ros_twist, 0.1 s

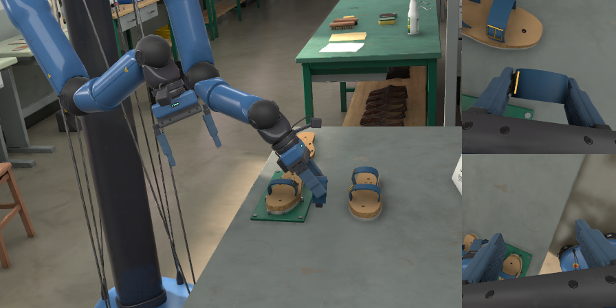R 594 21 274, 30 17 -94, -22 -94 -24, 94. L 583 336 94, 42 40 -82, 80 -59 12, 68. Base. Camera 1748 -392 741, -85 37 -37, 43 90 -10

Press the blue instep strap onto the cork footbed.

right_twist: {linear: {x: 0.000, y: 0.000, z: 0.000}, angular: {x: 0.00, y: 0.00, z: 0.00}}
right_gripper: {position: 0.094}
left_twist: {linear: {x: -0.060, y: 0.007, z: 0.083}, angular: {x: -0.80, y: -0.26, z: 1.34}}
left_gripper: {position: 0.050}
cmd_vel: {linear: {x: 0.000, y: 0.000}, angular: {z: 0.00}}
